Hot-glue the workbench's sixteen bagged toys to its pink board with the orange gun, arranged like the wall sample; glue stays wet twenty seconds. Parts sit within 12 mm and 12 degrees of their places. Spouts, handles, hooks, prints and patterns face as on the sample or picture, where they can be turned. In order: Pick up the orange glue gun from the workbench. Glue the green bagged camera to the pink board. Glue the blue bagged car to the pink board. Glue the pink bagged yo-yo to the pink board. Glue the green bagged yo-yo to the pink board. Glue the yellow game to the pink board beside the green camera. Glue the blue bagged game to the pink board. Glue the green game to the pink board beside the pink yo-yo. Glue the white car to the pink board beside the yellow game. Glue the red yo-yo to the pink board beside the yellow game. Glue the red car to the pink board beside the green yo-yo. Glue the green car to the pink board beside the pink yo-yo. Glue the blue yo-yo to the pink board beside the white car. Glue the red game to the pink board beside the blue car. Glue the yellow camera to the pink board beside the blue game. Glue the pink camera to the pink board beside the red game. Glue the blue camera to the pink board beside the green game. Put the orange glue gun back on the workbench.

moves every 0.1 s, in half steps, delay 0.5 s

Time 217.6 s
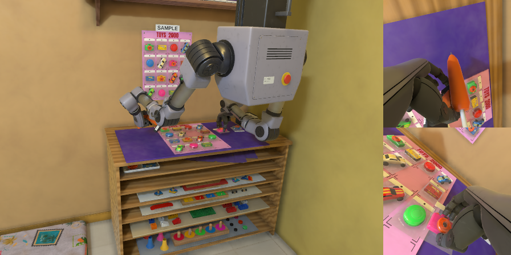C518 R564639648500600500465500594035t515522624i523573625m505572625r488543556l472540551e601608549 L456623634570522568531405499028t516483625i523426626m505455563r488457555l472460550e485587538

B479505444
B481505449
R500500500 B484504456
B487502464
B489502471
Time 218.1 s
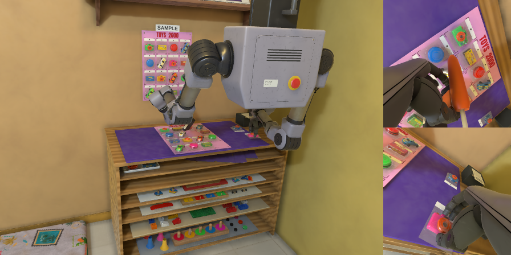C518 R606639629500600500492500600035t515522624i523573625m505572625r488543556l472540551e614608525 L497623645586522547530405491028t516483625i523426626m505455563r488457555l472460550e499587545

B492501478
B495501486
hold
hold
Lt502488498
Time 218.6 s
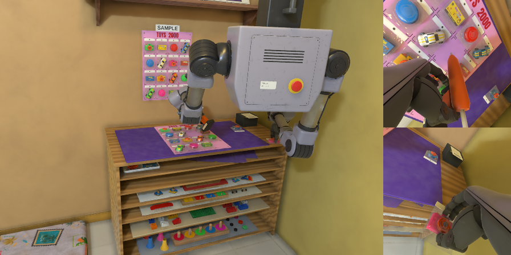C518 R628639613500600500509500600035t515522624i523573625m505572625r488543556l472540551e618608509 L524623647592522532528405486028t516483625i523426626m505455563r488457555l472460550e508587547

hold
hold
L491500496500500500500
L482504494501500502500
L482516494
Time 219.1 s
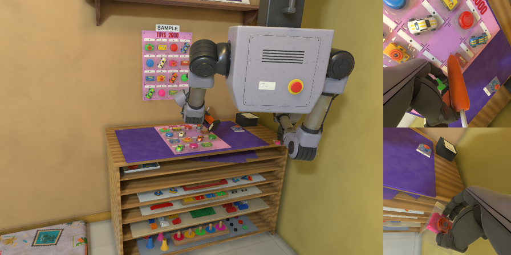C518 R632639609500600500512500599035t515522624i523573625m505572625r488543556l472540551e619608507 L529623647593522528527405485028t516483625i523426626m505455563r488457555l472460550e509587547

L491526496501502502500
L496526498
L498520501500500500500
hold
L500502500
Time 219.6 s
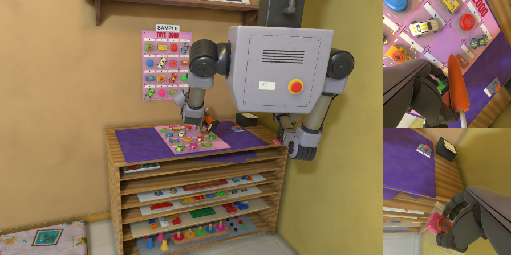C518 R632639609500600500512500599035t515522624i523573625m505572625r488543556l472540551e619608507 L527624646593523529528405484028t515483625i523426626m505455563r488457555l472460550e507588546

hold
hold
Lt504480496i498522494m500501501r500500501l500500501
Lt505469492i497532489m500501502r500500502
Lt505465489i497536486m500500501r500500501
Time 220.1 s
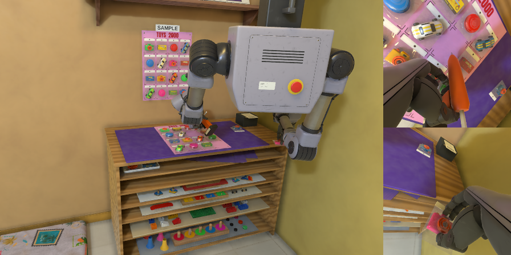C518 R632639609500600500512500599035t515522624i523573625m505572625r488543556l472540551e619608507 L526629645593523528528406484028t515483625i523426626m505455563r488457555l472460550e507588546

Li497535486
Lm500500499r500500499
Lt508469491i497533487m500500499
L500496500t508473492i498530489l500500499
Rt502510499 L500488500t508478495i498525492
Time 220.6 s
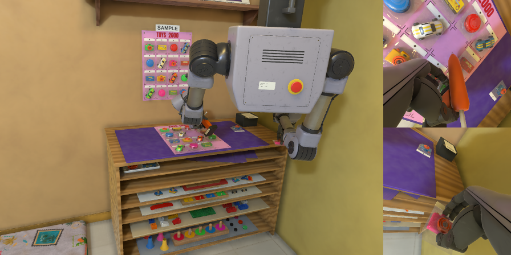C518 R632639609500600500512500599035t515522624i523573625m505572625r488543556l472540551e619608507 L526629645593523528529406484024t514480624i523428626m505455564r488457557l472460551e507588546

L498478501t506482496i498522494
L499472503t505485497i498519495
L499470503t504486497i498518495
L500480500t504486498i498517496
Lt504487498i498516496
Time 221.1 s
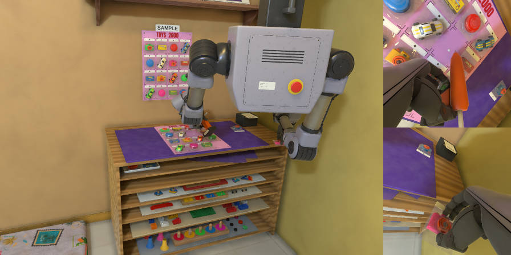C518 R632639609500600500512500599035t515522624i523573625m505572625r488543556l472540551e619608507 L526629645593523528529406484022t514479624i523428626m505455563r488457556l472460551e507588546

Li499515496
Lt504486498
Lt503487498i498515497
Rt500510498 L502498499t503488498i498515497
L510500485500508500500
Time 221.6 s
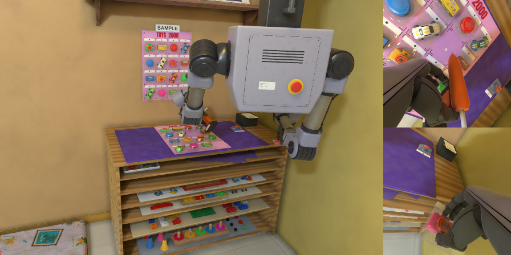C518 R632639609500600500512500599036t516522625i523573625m505572625r488543556l472540551e619608507 L526623645593523528529406484027t515483625i523427626m505455563r488457556l472460550e507588546

L519502465499518498500
L535504434499532498500i498515497
L548504410500544500500
L558506395499550498500
L558506395499552498500
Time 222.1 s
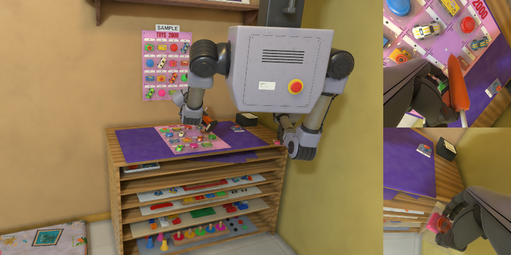C518 R632639609500600500512500599036t516522625i523573625m505572625r488543556l472540551e619608507 L526623645593523528529406483028t516483625i523425626m505455563r488457556l472460550e507589545

L558506395499554498500
L556506403499550498500
L542516426499538498500
L524526458499522498500
L509528483499512498500
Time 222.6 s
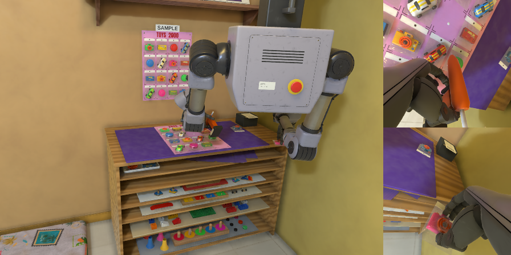C518 R632639609500600500512500599035t516522625i523573625m505572625r488543556l472540551e619608507 L538624622597523494521405475028t516483624i523425626m505455563r488457556l472460550e512596536

L502522496500504500500
L500512500
L500504500
hold
hold
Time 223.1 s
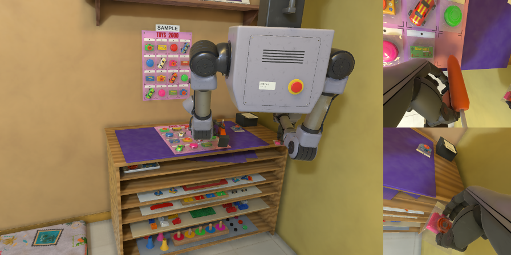C518 R632639609500600500512500599035t516522625i523573625m505572625r488543556l472540551e619608507 L548629602590522463511405470028t516483624i523425626m505455563r488457556l472460550e519599530

hold
Lt503480497i498523494m500500501r500500501l500500501
Lt504468492i497534488
Lt505464489i497538485
Lt505465489
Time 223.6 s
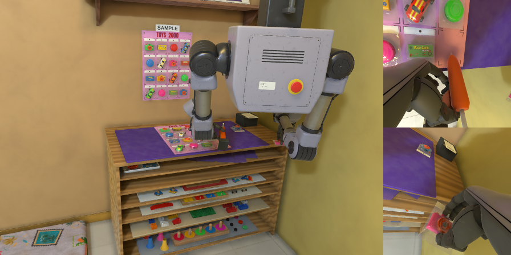C518 R632639609500600500512500599035t516522625i523573625m505572625r488543556l472540551e619608507 L548631601590522462511405469028t516483624i523425626m505455563r488457556l472460550e519599530

Lt507467489m500500499r500500499
L500496500t507470491i497532487
L500484500t507477494i497527491l500500499
L500470500t507481496i498523493
L501462502t506484496i498520494
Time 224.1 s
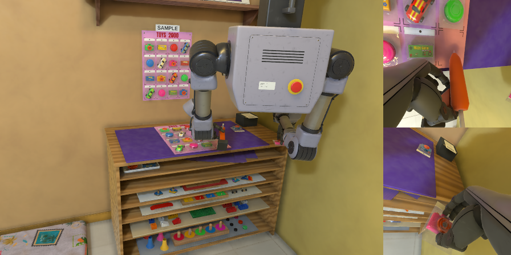C518 R632639609500600500512500599035t516522625i523573625m505572625r488543556l472540551e619608507 L548631601590523462511405469022t513479624i523429626m505455564r488457557l472460551e519599530

L501462502t505485497i498518495
L500474500t504485497i498517495
Lt504486498i498517496
Lt504487498i498517496
Li498516496
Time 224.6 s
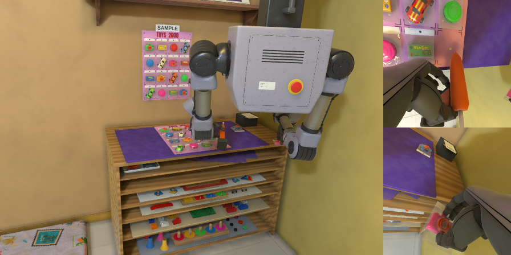C518 R632639609500600500512500599035t516522625i523573625m505572625r488543556l472540551e619608507 L548627601590523462511405469024t515480624i523428626m505455563r488457556l472460551e519599530

Rt499510498i500496500 Lt504487498
Li498515497 B501500501
B506504508
Lt503488498 B514511520
B524519534
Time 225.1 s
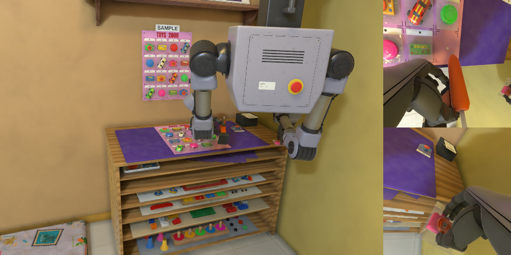C518 R632639609500600500512500599035t516522625i523573625m505572625r488543556l472540551e619608507 L548623601590523462511405469027t515483625i523426626m505455563r488457556l472460550e519599530

Rt502510498 L491496508 B534526546
B542532557
B547537565
B549539569
B550541571
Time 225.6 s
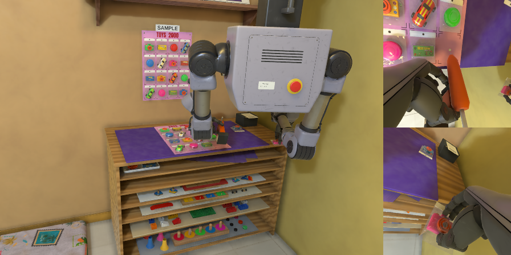C518 R625639614500600500508500600035t514522624i523573626m505572625r488543556l472540551e613608515 L541623603591522465512405470028t516483625i523425626m505455563r488457556l472460550e512599533

B548539569
B544536563
B539532556
B533526546
B523517532
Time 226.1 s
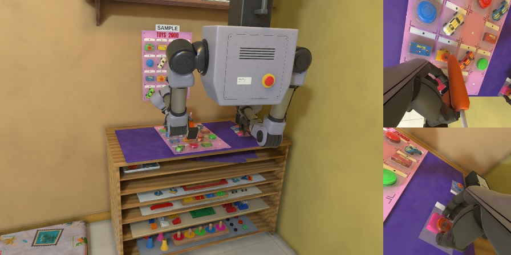C518 R571639646500600500485500599035t515522624i523573626m505572625r488543556l472540551e581608547 L492623616597523487519405473028t516483625i523425626m505455563r488457556l472460550e479599540

B513510519
hold
hold
Lt502488499
hold
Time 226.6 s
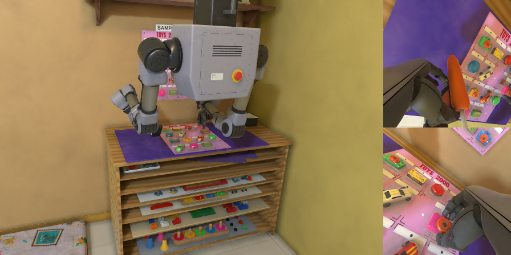C518 R517639662500600500465500594035t515522624i523573626m505572625r488543556l472540551e552608566 L446623616597523508524406478028t516483625i523425626m505455563r488457556l472460550e453599540

hold
hold
hold
R498510501500504500500
R497522502500506500500
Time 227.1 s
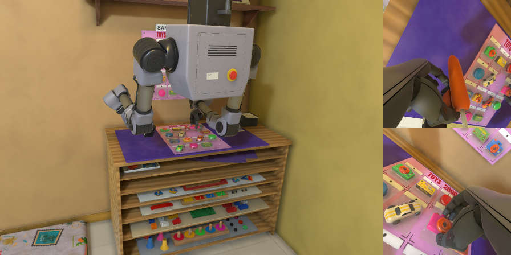C518 R513639662500600500463500593035t515522624i523573626m505572625r488543556l472540551e550608567 L443623615597522510524405478028t515483625i523425626m505455563r488457556l472460550e452599539

R496538500500506500500
R497550499
R500542500
R500528500t501508498m500496498
R500514500t500503500i500499500m500499500
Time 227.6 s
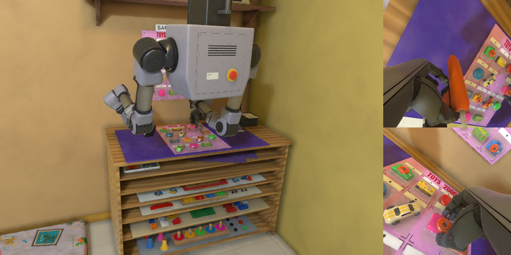C518 R512640663500600500465500594035t515522624i523573626m505572625r488543556l472540551e550608566 L443623616597522510524405478028t515483625i523425626m505455563r488457556l472460550e451599539

Rt500499500i500501500m500501500
R500502500
Ri500501500m500501500
Rt500499500i500501500m500501500
Rt500497500i500504500m500503500
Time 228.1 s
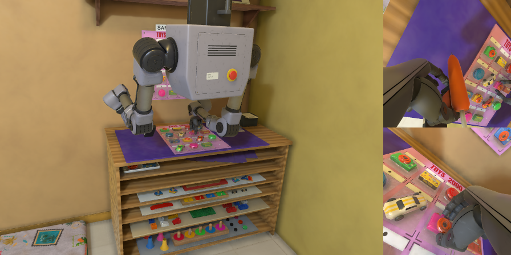C518 R512650663500600500466500594036t515522624i523573626m505572624r488543556l472540551e550608565 L443623616597523510524405478028t515483625i523425626m505455563r488457556l472460550e451599539

Rt500496500i500505500m500504500
Rt500496500i500505500m500502500
Rt500497500i500504500
Rt500499500m500499500
Rt500501500
hold
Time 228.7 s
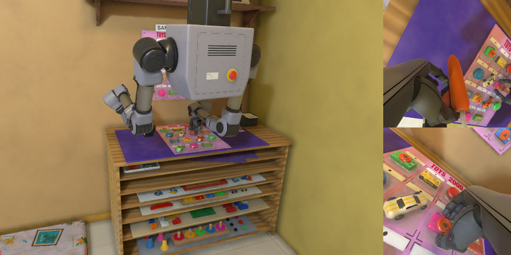C518 R512650663500600500466500594042t515519624i523576626m505576625r488543556l472540551e550608565 L443623616597523510524405478028t515483625i523425626m505455563r488457556l472460550e451599539

hold
R500478500 L497498499504498502500
R501456502t500497500i500502500m500502500r500499502l500499502 L492498498510496508500
R515452510500510500500t500494500i500504500m500506500r500498506l501498505 L484498496515494514500
R536458520500522500500t500491500i501506500m500510501r500497507l501498505 L479496492523492519500
R569476538500544500500t500490500i501507500m500510501r500499506l500499505 L477496493527490521500
R600492554500564500500m500507500r500500504l500500504 L477496493527490521500
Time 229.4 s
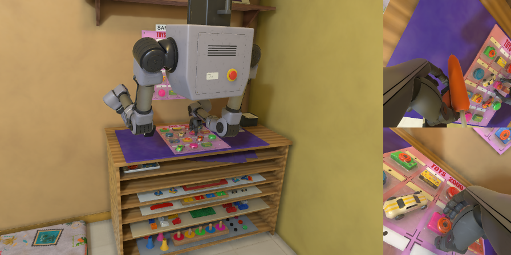C518 R512650663500600500466500594047t515517624i523580625m505576625r488543556l472540551e550608565 L443623616597523510524406478028t515483625i523425626m505455563r488457556l472460550e452599539

R614500562500572500500r500500503l500500503 L478496495527490521500
R619500566500576500500 L477496493528490523500
R619500566500578500500 L476498491530488522500
R618502564501578497500 L477498493527488521500
R619500566501578497500 L477498493527490521500
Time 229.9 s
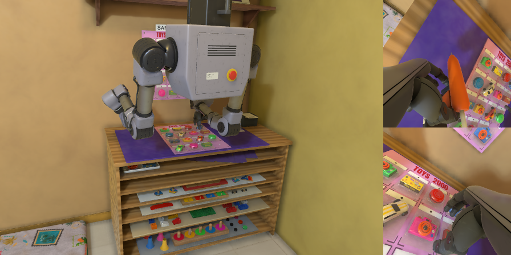C518 R523640668500600500490500599066t515507625i524587626m505587626r489540563l473538557e557608572 L437623615591535522541417463028t515483625i523425626m505455563r488457556l472460550e454603530

R620500568501578497500 L477496493527490521500
R622500567499578498500 L477498493527490521500
R614500562499574498500 L480498494526490519500
R587498548502556499500 L485498495521492515500
R559500532502540499500 L488498496513494511500
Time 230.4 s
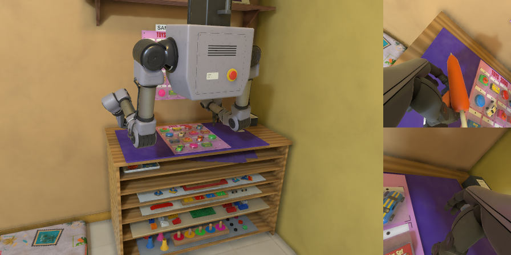C518 R555641686499600500557501582070t515504625i524589626m505589625r489540566l473538559e570602591 L431622613580545541561439449028t515484625i523426626m505455563r488457556l472460550e459607517

R529502513499520498500 L493500497
R508502505
L498500501500500500500
L500500500
hold
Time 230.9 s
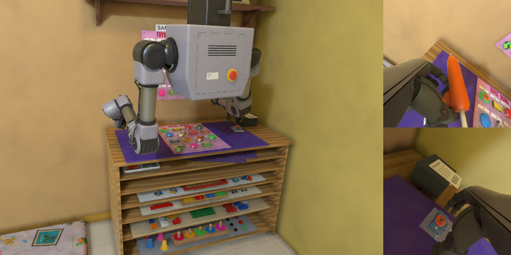C518 R583640701499600500594501533070t515504625i524589626m505589625r489540566l473538559e572590612 L425622612567547557574463443028t515484625i523426626m505455563r488457556l472460550e462609507

R501510497 L500498500
R502522496502502499500
R502538496
R499548498t500502500i500499500m500498500
R497542499t500505500i500495500m500495500
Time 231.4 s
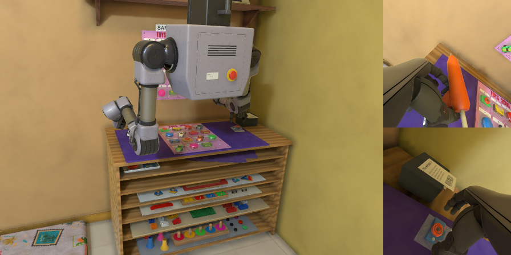C518 R585641702500600500596500527070t515504625i524589626m505589625r489540566l473538559e571589613 L424622612566547558575465443028t515484625i523426626m505455563r488457556l472460550e462609507

R500528500500500500500t500504500i500498500m500498500 Lt504486498
R500514500t500501500m500499500
Ri500500499
R500500500t500504500i500497500m500497500
Rt500501500i500499500m500499500
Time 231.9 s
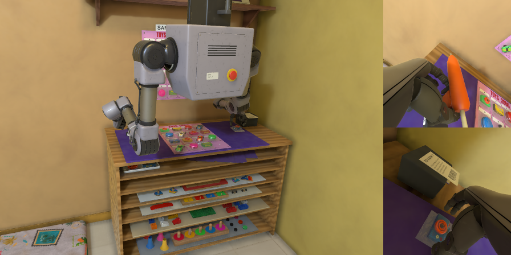C518 R585649701500600500596500527068t515505625i524588625m505588625r489540566l473538559e569590613 L424622612566547558575465443028t515484625i523426626m505455563r488457556l472460550e462609507

Rt500503500i500496500m500496500
Rt500504500i500495500m500495500
Ri499495500m500495500
Rt500501500i500499500m500499500
Rt500506500i500498500m500499500r500500499
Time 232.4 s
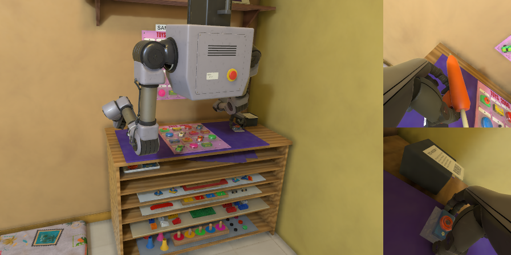C518 R586652701500600500596500527060t515509625i524585625m505585625r489540566l473538559e568590614 L424622612566547558574465443029t516484625i523426626m505455563r488457556l472460550e462609507

Rt501511499i500496500m500497499r500500497l500500497 Lt502486498
Rt501513499i500495500m500495499
Rt501511499r500500497
Rt501512499i499492500m500493499r500500497l500500498
Rl500500498
Rr500500497l500500498
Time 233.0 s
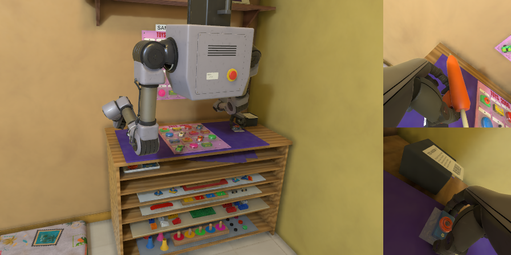C518 R586652701500600500596500527056t515511625i524582625m505582625r489540565l473538559e568590614 L424622612566547558574465443029t516484625i523426626m505455563r488457556l472460550e462609507

hold
R498496501i500494499r500501497l500501498
R498480501
R500460500500498500500
R499446494500492500500r500501499l500501498
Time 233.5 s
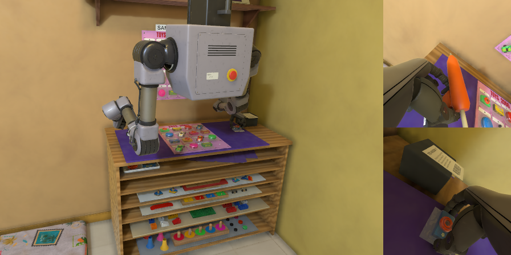C518 R586652701500600500596500527055t515512624i524581626m505581625r489540560l473538555e568590613 L424622612566547558574465443028t515484625i523426626m505455563r488457556l472460550e462609507

R496448486500484500500
R486468469500462500500
R477490451500442500500r500501499l500501499
R474500438498430501500
R473500437498428501500
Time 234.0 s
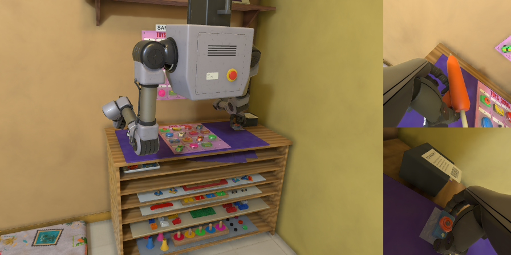C518 R585646701500600501596500528055t515512624i524581625m505581625r488541557l473539553e571591612 L424622612566547558574465443028t515484625i523426626m505455563r488457556l472460550e462609507

R470498439500426500500
R470498439500424500500
R472500438499424503500
R472500438499424503500
R471500436499422503500
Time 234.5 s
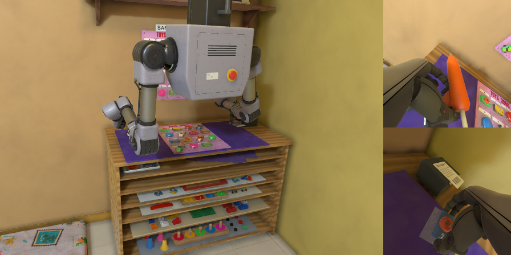C518 R580640690500600500574500568055t515512624i524581625m505581625r488542556l472540550e589598592 L424622612567547558574465443028t515484625i523426626m505455563r488457556l472460550e462609507

R472500438499424503500
R473498439498426501500
R472498438498424501500
R472500438499424503500
R472500438499424503500
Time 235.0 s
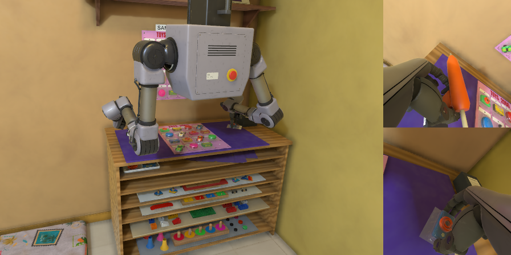C518 R572640673501600500511499599055t515512624i524581625m505581625r488543556l472540550e612592575 L424622612567547558574465443028t515484625i523426626m505455563r488457556l472460550e462609507

R471498440499424503500
R470498439498424501500
R474500441498426501500
R473500439498424501500
R473498439498426501500
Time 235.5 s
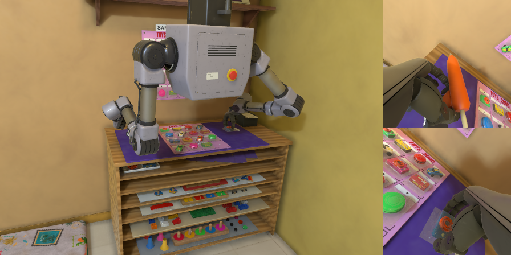C518 R565639655501600500445500583055t515512624i524581625m505581625r488543556l472540550e631574574 L425622612567547558574465443028t515484625i523426626m505455563r488457556l472460550e462609507

R471498440498424501500
R471498440498424501500
R471498445498430501500
R479498457498446501500
R486500473498464501500
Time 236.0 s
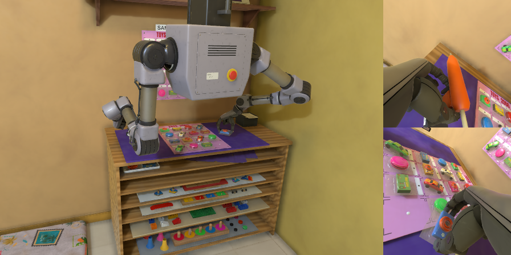C518 R557639638501600500404501527055t515512624i524581625m505581625r488543556l472540550e636564581 L425622612566547558574465443028t515484625i523426626m505455563r488457556l472460550e462609507

R496500489500482500500
hold
hold
R499500503497500499500
hold
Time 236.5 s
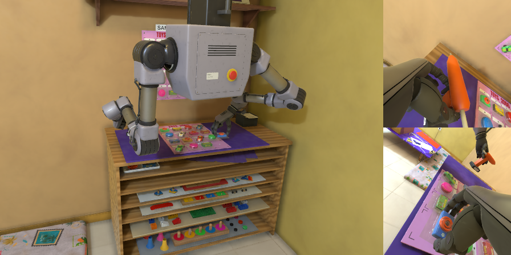C518 R550639624500600500405500467055t515512624i524581625m505581625r488543556l472540550e628575579 L424622612566547558575465443028t515484625i523426626m505455563r488457556l472460550e462609507

hold
R499512498501502502500
R500524496503504501500
R500542496
R499552498
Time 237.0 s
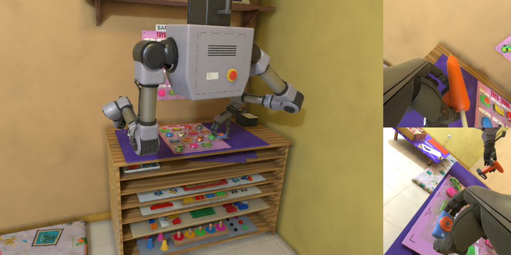C518 R550639623500600499407500462055t515512624i524581625m505581625r488543556l472540550e627577579 L424622612566547558574465443028t515484625i523426626m505455563r488457556l472460550e462609507

R498544501
R499528503t500509499i500495499m500495499
R501514502t500503500i500498500m500498500
R500506500t500499500i500501500m500501500
hold
